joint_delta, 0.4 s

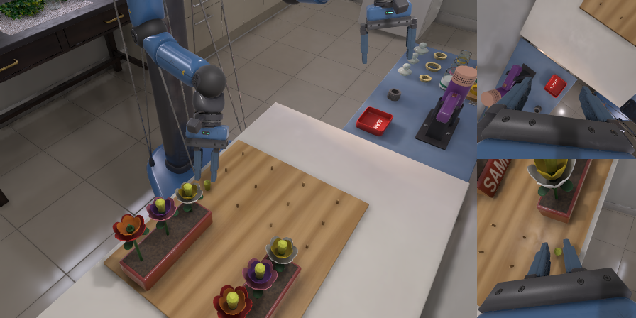R joints 19 -12 111 -21 -74 -137, 401 -411 63, 26 -46 -85, -87 -49 0, 28. L joints -17 33 91 0 -106 131, 631 42 253, 29 -10 -95, -89 -40 -23, 94. Torso joints 742. Base. Camera 806 -846 711, -41 58 -71, 81 58 0

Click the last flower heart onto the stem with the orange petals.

R506501468506531502500 B500500500
